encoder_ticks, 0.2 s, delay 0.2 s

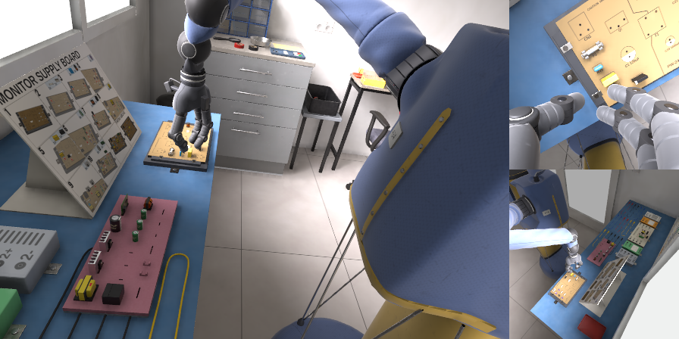R joints 124 36 -124 126 -69 15 -70, 618 -198 86, 0 -7 -100, -45 -89 7, 21, tips 0 -24 176, 15 26 178, -15 14 176. Torso joints 578. Camera 428 577 531, 0 -84 -53, -98 -11 17
3463,2455,634,3478,1268,2213,1255,21,0,-24,176,15,26,178,-15,14,176,578

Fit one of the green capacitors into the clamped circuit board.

3427,2368,699,3431,1267,2254,1700,11,0,-16,176,15,19,177,-15,15,177,578
